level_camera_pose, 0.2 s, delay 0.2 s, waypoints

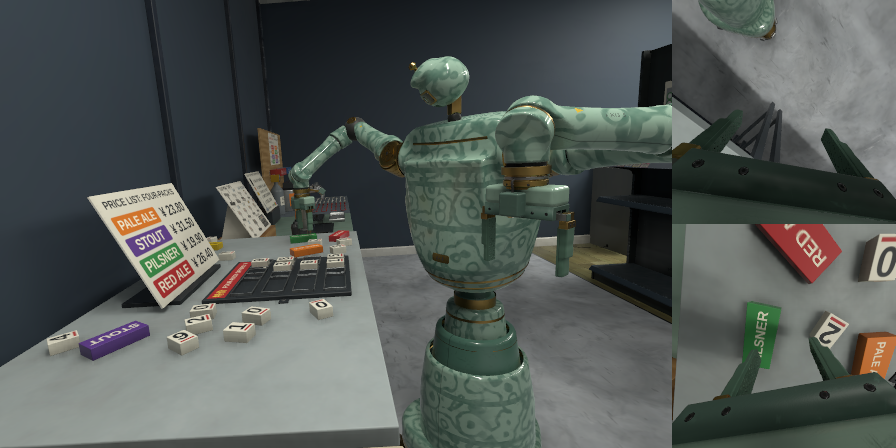R -143 270 1480, 1 100 0, 57 0 -82, 68. L 290 186 587, -1 100 0, 55 1 -83, 110. Base. Camera 1188, -1 18 98, 100 7 0
R464567620501600500557500418068 L573546397499600500555501417110 B500500500

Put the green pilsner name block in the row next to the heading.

R461572629501600500518500402068 L573546397500600500555500417110
